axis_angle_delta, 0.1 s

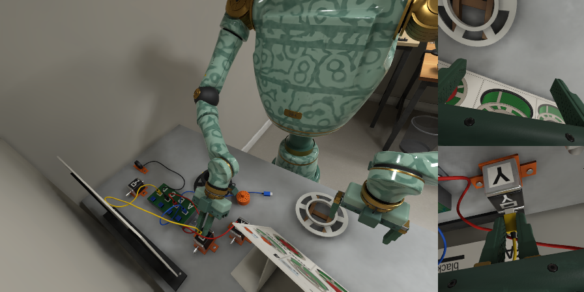R 567 -90 80, 68 -1 -74, 2 100 0, 15. L 351 271 150, 1 0 -100, 0 100 0, 110. Base. Camera 714 188 697, -53 -51 -68, -59 79 -13

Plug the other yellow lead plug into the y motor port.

right position: -0.1 0.0 -0.2; gripper: 0.0
left position: 0.0 0.0 0.0
base: 0.0 0.0 0.0
